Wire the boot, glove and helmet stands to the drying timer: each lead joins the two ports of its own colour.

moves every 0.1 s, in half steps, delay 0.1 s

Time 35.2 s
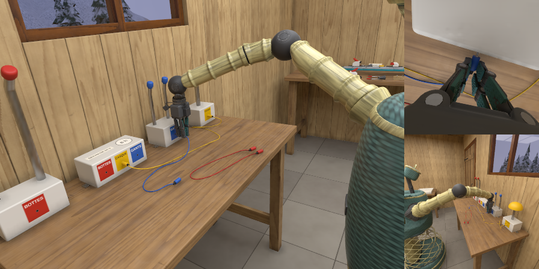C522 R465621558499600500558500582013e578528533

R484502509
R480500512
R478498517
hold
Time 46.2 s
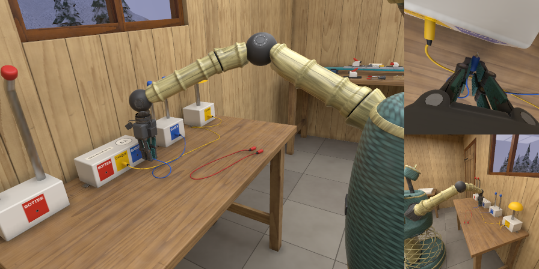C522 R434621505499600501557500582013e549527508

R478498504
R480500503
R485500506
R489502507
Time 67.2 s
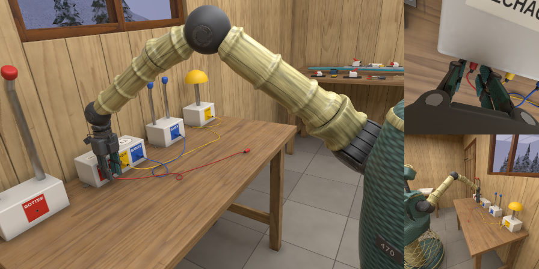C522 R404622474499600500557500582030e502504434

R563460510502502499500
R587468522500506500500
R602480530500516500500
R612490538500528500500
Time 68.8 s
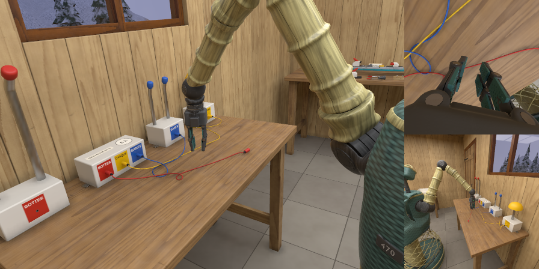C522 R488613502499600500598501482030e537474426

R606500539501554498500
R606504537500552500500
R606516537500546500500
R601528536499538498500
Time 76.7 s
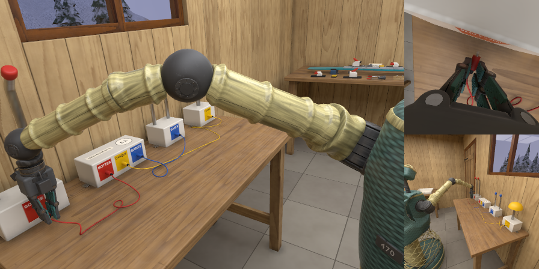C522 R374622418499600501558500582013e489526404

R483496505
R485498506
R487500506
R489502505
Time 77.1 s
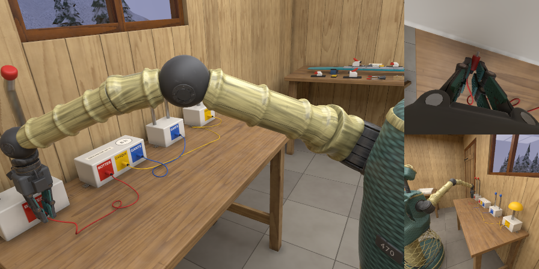C522 R371621419499600501558500582013e486530406

R488504508
R484500511
R483500513
R481498514
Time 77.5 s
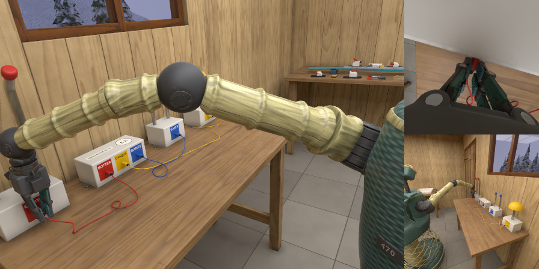C522 R368622420500600501558499581013e484534408

R484498511
hold
hold
R496498501
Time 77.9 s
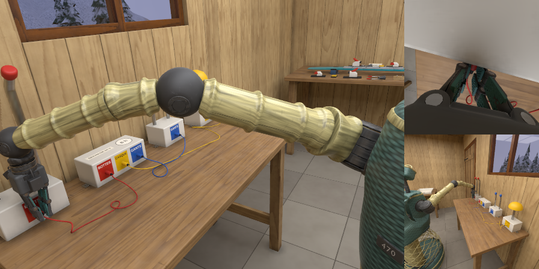C522 R367622421501600500558499581013e483537409

R501498498
R503498497
hold
hold
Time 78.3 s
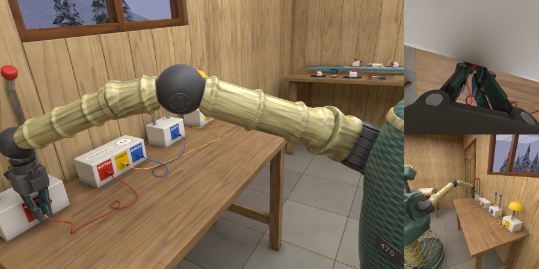C522 R367622421499600501558500582013e484535408

R502498499500500500500
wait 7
R502498499500500500517
hold
hold
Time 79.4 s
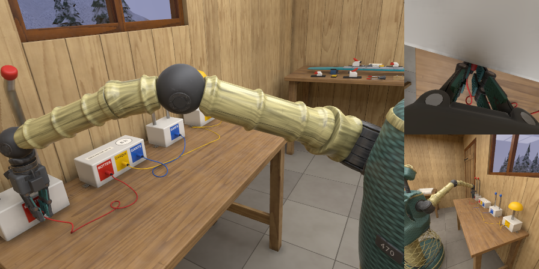C522 R367622421499600501558500582016e484534408

hold
R501496498
R507482494
R515462487
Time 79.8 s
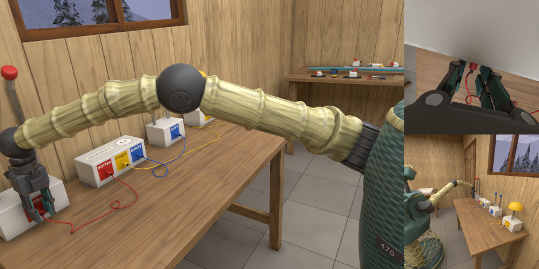C522 R367621421499600501558500582031e484534408

R528444480
R541434470
R560430461
R570432452
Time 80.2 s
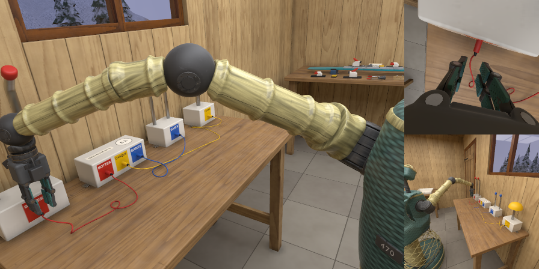C522 R374609416499600501558500582031e490524405

R566444455
R554460462
R538476473
R524484483
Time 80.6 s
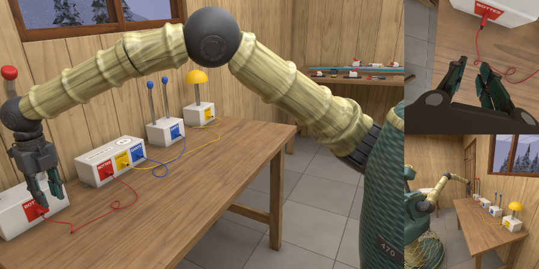C522 R388598407498600501557500582031e503507397

R512492492
hold
R500500500
hold
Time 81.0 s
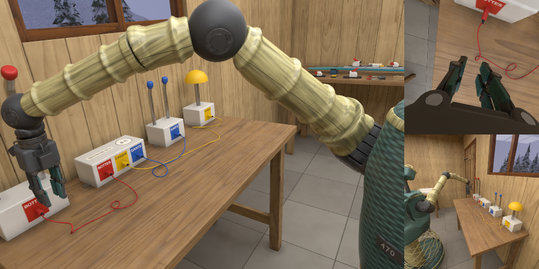C522 R390597405499600501558500582031e506504395

hold
hold
hold
R500500500
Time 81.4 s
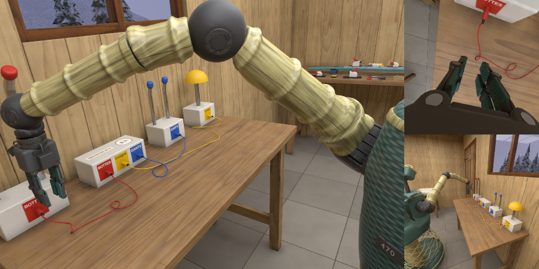C522 R390597405499600501557500582031e506504395

hold
hold
hold
hold
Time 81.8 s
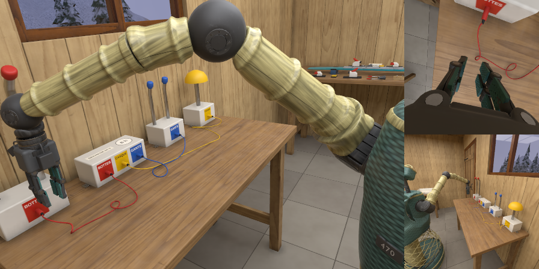C522 R390597405499600501557500582031e506505395

done
